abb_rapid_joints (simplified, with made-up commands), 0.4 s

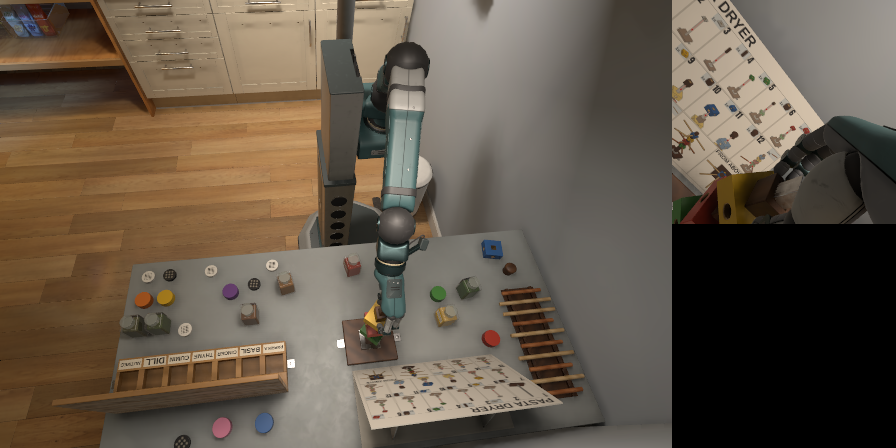R joints 102 35 82 24 -14, -80 -662 285, -16 -2 -99, -2 -100 2, 42, tips 15 18 125, 21 75 125, 3 75 125. Torso joints 696. Base. Camera -248 -893 1115, 9 50 -86, 99 -13 3
MoveAbsJ [102.5,34.8,81.8,24.4,-14.3], v10, fine, tool0;
g_MoveTo 42.2;
Set_thumb [15.3,17.9,124.5];
Set_index [21.4,75.1,125.3];
Set_middle [3.4,75.1,125.3];
Set_torso [695.6];
Set_base [0.0,0.0,0.0];

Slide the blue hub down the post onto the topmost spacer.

MoveAbsJ [101.3,32.1,80.2,28.7,-14.3], v100, fine, tool0;
g_MoveTo 41.6;
Set_thumb [15.3,18.5,124.5];
Set_index [21.4,74.6,125.3];
Set_middle [4.4,75.0,125.3];
Set_base [0.1,0.0,0.0];
